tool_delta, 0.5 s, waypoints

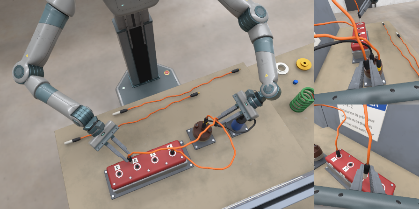R -195 1028 259, 63 58 -51, -62 0 -78, 17. L 213 1055 422, -77 57 -28, -35 -1 94, 17. Base. Camera 1260, -6 90 44, 100 7 0

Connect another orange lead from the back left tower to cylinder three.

R509499526499502501483 L506497525500500500483 B500500500
